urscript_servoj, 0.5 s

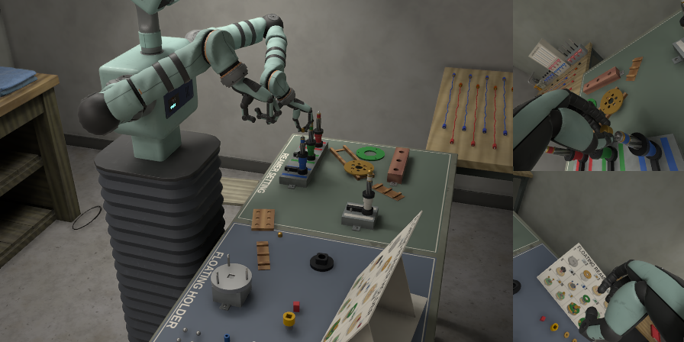R joints 83 89 -49 106 119 -100 70, 457 -333 1392, 0 0 -100, 100 0 0, 14, tips 14 21 91, 14 58 92, 5 36 62. L joints 70 77 -88 136 72 -101 146, 380 276 1097, 0 0 -100, -86 -51 0, 6, tips 14 -30 105, 20 -49 106, 5 -48 105. Torso joints 427. Base. Camera 888 -1475 1952, -32 81 -49, 94 35 -3
servoj([1.4424, 1.5590, -0.8617, 1.8486, 2.0846, -1.7466, 1.2183]) # right
rq_move(211) # right
set_thumb([0.014, 0.021, 0.091]) # right
set_index([0.014, 0.058, 0.092]) # right
set_middle([0.005, 0.036, 0.062]) # right
servoj([1.2259, 1.3471, -1.5354, 2.3799, 1.2494, -1.7573, 2.5534]) # left
rq_move(235) # left
set_thumb([0.014, -0.030, 0.105]) # left
set_index([0.020, -0.049, 0.106]) # left
set_middle([0.005, -0.048, 0.105]) # left
set_torso([0.427])
set_base([0.000, 0.000, 0.0000])

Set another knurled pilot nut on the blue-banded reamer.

rq_move(209) # right
set_thumb([0.014, 0.020, 0.091]) # right
servoj([1.2204, 1.3391, -1.5385, 2.3769, 1.2428, -1.7605, 2.5589]) # left
rq_move(255) # left
set_thumb([0.016, -0.041, 0.101]) # left
set_index([0.018, -0.040, 0.103]) # left
set_middle([0.005, -0.045, 0.103]) # left
set_base([0.000, 0.000, 0.0002])
